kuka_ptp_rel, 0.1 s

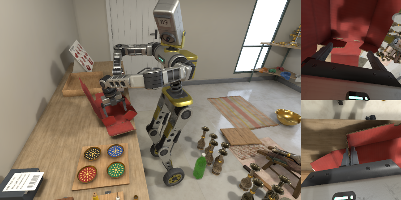R joints 86 28 -104 105 -96 76 -108, 391 -76 43, -3 0 -100, -11 99 0, 2. L joints 101 33 -114 89 -72 78 -36, 455 160 100, -17 -1 -99, -98 -7 17, 106. Torso joints 445. Base. Camera 556 1011 706, -30 -80 -53, -94 33 3

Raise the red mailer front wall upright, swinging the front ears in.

R: PTP_REL {A1 -0.45, A2 -1.57, A3 0.57, A4 -4.38, A5 3.96, A6 2.43, A7 -3.34}
R: GRIP(0.0)
L: GRIP(106.5)
